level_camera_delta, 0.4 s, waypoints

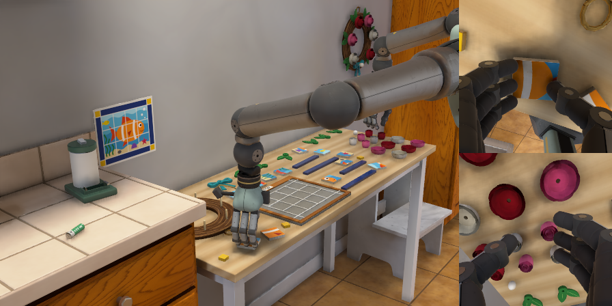R 572 585 2071, -1 100 1, -84 -1 -54, 39, tips 0 -29 145, 23 27 146, 0 27 146, -23 27 146. L 35 660 1282, 0 100 1, 34 -1 94, 31, tips 0 21 145, 23 -27 146, 0 -27 146, -23 -27 146. Base. Camera 1410, -1 32 95, 100 3 0

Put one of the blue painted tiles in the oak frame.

R501500500500500500501t500499501i500501500m500501500r500501500 L514462527500466500485t500487495i500506499m500505499r500506499 B500500500
